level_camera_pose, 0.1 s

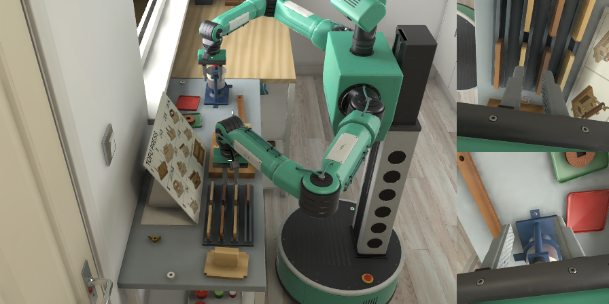R -75 1038 1788, 0 100 0, -100 0 4, 50. L -3 1093 1216, 0 100 1, -100 0 3, 23. Base. Camera 1219, -1 63 78, 100 1 0
R481760697500600500400500504050 L499773554500600501400500503023 B500500500

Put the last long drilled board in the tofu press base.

L495777539500600500400500503023
